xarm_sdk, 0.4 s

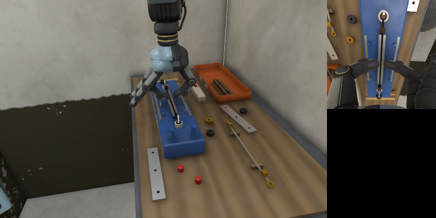R 656 -16 111, 1 0 -100, -81 59 0, 10, tips 0 -18 158, 30 125 157, 0 15 160, -30 122 159. Camera 195 -491 455, 57 65 -50, 72 -69 -7
arm.set_servo_cartesian([656.0, -16.1, 110.8, -179.8, 0.4, -126.0])
arm.set_gripper_position(54)
arm.move_thumb(0.0, -18.1, 157.6)
arm.move_index(30.3, 125.0, 156.6)
arm.move_middle(0.0, 14.8, 159.7)
arm.move_ring(-30.3, 122.0, 159.4)

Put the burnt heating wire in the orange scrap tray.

arm.set_servo_cartesian([655.4, -15.7, 97.2, -179.7, 0.4, -126.0])
arm.move_thumb(0.0, -17.9, 157.6)
arm.move_index(30.3, 124.5, 156.1)
arm.move_middle(0.0, 15.2, 159.9)
arm.move_ring(-30.3, 125.7, 155.9)
